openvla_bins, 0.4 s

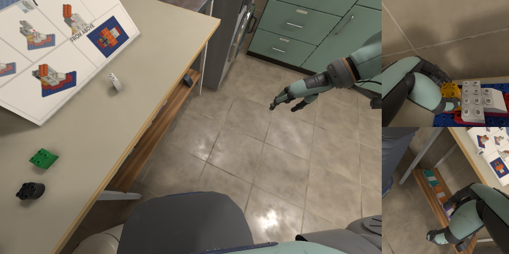R 261 -53 409, -3 45 90, -100 -8 1, 32, tips 12 9 104, 13 69 105, 5 37 62. L -651 -99 323, -6 3 100, 100 -4 6, 26, tips 13 -19 104, 17 -57 105, 3 -58 105. Base. Camera 1229, 3 -44 -90

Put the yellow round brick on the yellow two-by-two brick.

128 128 128 128 128 128 99 128 128 128 128 128 128 128 128 128 128 129 130 128 128 128 29 130 112 120 128 138 124 128 133 125 128 128 128
